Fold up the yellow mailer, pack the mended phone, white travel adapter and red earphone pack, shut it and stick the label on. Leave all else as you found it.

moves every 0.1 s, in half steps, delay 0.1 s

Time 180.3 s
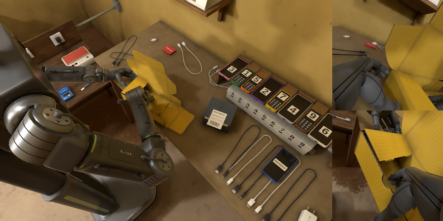C556 R456697384495599485515516598081t513491603i518589604m503586604r489590602l477588586e479647296 L439688421579541454450500414059t507497604i517426605m503424605r490428602l477427592e325649407

Rt500499500 Lt508501500
Lt509500500
Lt509500500
Lt510500501
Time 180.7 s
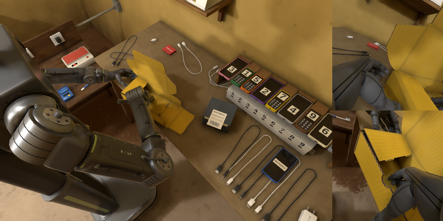C556 R456697384495599485515516598081t513488603i518589604m503586604r489590602l477588586e479647296 L439688421580541456452500413062t508498604i517424605m503424605r490423602l477424591e325650405

L512502495506492500500t506493501i500505500m500505500r500505500l500505501
Rm501521497 L507498488518484497500t504493501
Rt500502500 L503494484529476496500i500505500m500505500r500505500
L498494480539470497500i500503500m500503500r500503500l500501500
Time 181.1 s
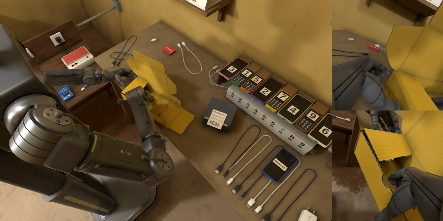C556 R456697384495599485515516598081t513488603i518589604m503586604r489590602l477588586e479647296 L439688421581542460454505411056t508496604i517428605m503428605r490427602l477428592e325651402

L499494483542474496500t505492501i500504500
L506494484545488496500t506480498i500511499m500506499
Rt500499500 L512494489546502494500t506500501i501500500m500501500r500501500
L515492492545512493500t507503500i500497500
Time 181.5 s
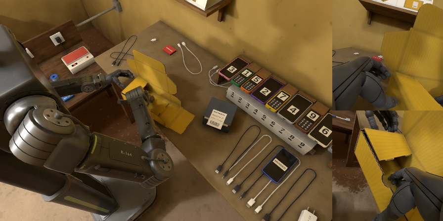C556 R457697384494599485515516598081t513490603i518589604m504587604r489590602l477588586e479647297 L437686418585548478463526411037t507484603i517436605m503432605r490429602l477429592e325655382

Rm501519498 L512492495546516492500t508509501
L509492492545520493500t510509501
R503530497 L509492489545522493500t511509501
L510494488542526493500t512509501
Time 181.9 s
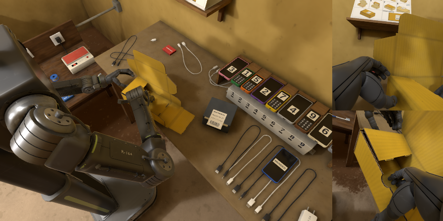C556 R457697384494599485515516598081t513489603i518589604m504586604r489590602l477588586e479647297 L438685418585550483456548424043t507487603i517431605m503431605r490430602l477429592e325655383

L510494488540530492500t513509501
Rm500520498 L512494489536534491500t513509501
L510496488533536491500t514509501
L509496489532538493500t515508500
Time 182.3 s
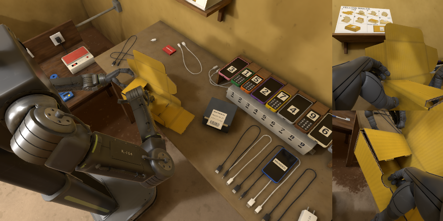C556 R457697384495599485515516598081t513489603i518589604m504586604r489590602l477588586e479647297 L439683416584550480448565444047t509491604i517431605m503431605r490430602l477429592e324653391

L509498489531540494500
Rt500501500m501519498 L509498489531540494500t514503500
L509498489531540494500t511500500
Rm500519499 L507498488534538494500t510497500
